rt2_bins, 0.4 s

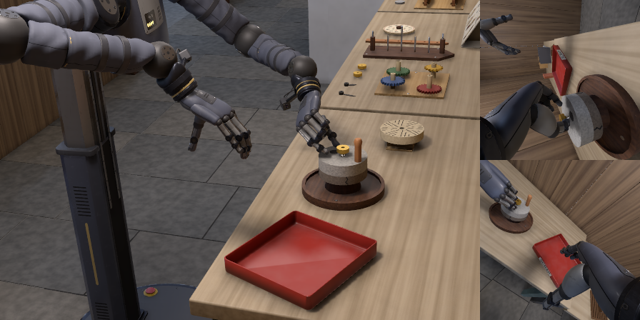R 370 -328 221, 0 0 -100, 100 0 0, 96, tips 15 -12 123, 21 106 124, 4 106 125, -13 107 122, -28 104 102. L 565 -73 115, 71 -30 -64, 39 92 0, 18, tips 16 -24 124, 15 -70 125, 7 -44 74, -10 -41 66, -22 -39 60. Camera 787 -1635 859, -25 86 -44, 97 24 -6

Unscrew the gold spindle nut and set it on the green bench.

0 128 128 128 128 128 128 0 128 128 128 128 128 128 128 128 128 128 128 128 128 128 128 150 133 129 133 138 128 207 127 131 128 128 128 128 128 128 128 128 128 128 128 128 128
